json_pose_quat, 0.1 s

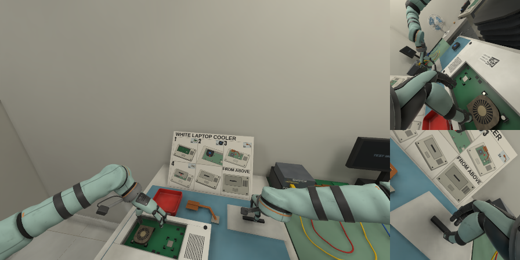R 560 -184 49, 2 0 -100, 99 -14 1, 24, tips 13 21 104, 18 58 105, 3 57 105. L 483 192 75, 2 -2 -100, 6 100 -2, 65, tips 13 -1 105, 18 -78 105, 4 -78 105. Base. Camera 168 8 541, 93 8 -35, 8 -100 -1
{"right": {"position": [0.560, -0.184, 0.049], "rotation": [0.005, 0.754, 0.657, 0.006], "gripper": 0.024, "thumb": [0.013, 0.021, 0.104], "index": [0.018, 0.058, 0.105], "middle": [0.003, 0.057, 0.105]}, "left": {"position": [0.483, 0.192, 0.075], "rotation": [0.008, 0.030, 0.999, -0.008], "gripper": 0.065, "thumb": [0.013, -0.001, 0.105], "index": [0.018, -0.078, 0.105], "middle": [0.004, -0.078, 0.105]}, "base": [0.000, 0.000, 0.000]}

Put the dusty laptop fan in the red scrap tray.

{"right": {"middle": [0.003, 0.058, 0.105]}, "left": {"position": [0.473, 0.218, 0.066], "rotation": [0.001, 0.064, 0.998, -0.001], "gripper": 0.064, "middle": [0.004, -0.079, 0.105]}}
